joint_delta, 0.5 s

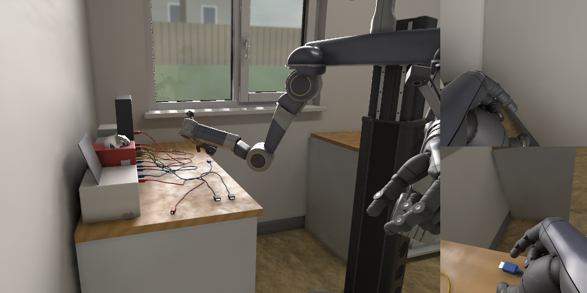R joints 65 32 -8 71 -53 -102 145, 142 -703 833, -21 -71 -67, -95 31 -2, 22, tips 15 21 125, 15 73 126, 7 43 74, -10 40 66, -21 39 60. L joints -1 27 20 121 4 -91 47, 526 265 996, 56 -47 -68, -65 -76 -1, 18, tips 15 -24 124, 15 -71 125, 6 -43 74, -10 -40 66, -21 -39 60. Torso joints 521. Base. Camera 915 418 1175, -59 -77 -23, -79 61 0

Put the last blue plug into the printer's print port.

R503520519412496503560500t500499500i500501500m500500500r500500500l500500500 L500500500500500500500501t500500500i500500500m500500500r500500499l500500500 B500500500
